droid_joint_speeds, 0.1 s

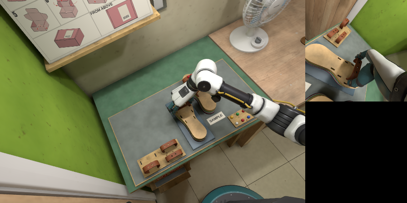R joints 22 38 92 62 -84 -48, 505 -382 114, 9 -7 -99, 63 78 0, 79, tips 15 2 125, 23 98 127, 6 95 125, -10 43 56, -22 42 51. Torso joints 451. Base. Camera 348 -29 896, 33 -37 -87, -90 -40 -17

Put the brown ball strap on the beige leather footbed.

[0.02, 0.00, -0.04, 0.00, -0.03, -0.02, 0.32, 0.000, 0.000, 0.000, 0.000, 0.000, 0.000, 0.000, 0.000, 0.000, 0.000, 0.000, 0.000, 0.000, 0.000, 0.000, 0.000, 0.000, 0.000, 0.00]
